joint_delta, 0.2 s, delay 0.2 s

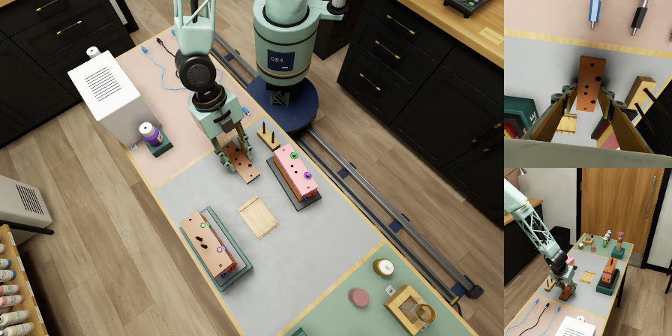R joints 13 32 121 47 24 -104, 727 -60 34, 23 25 -94, -74 67 0, 53. Torso joints 46. Base. Camera 1055 95 815, -36 -12 -93, -19 98 -6

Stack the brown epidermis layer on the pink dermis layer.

R472454473396544652490 B500500500
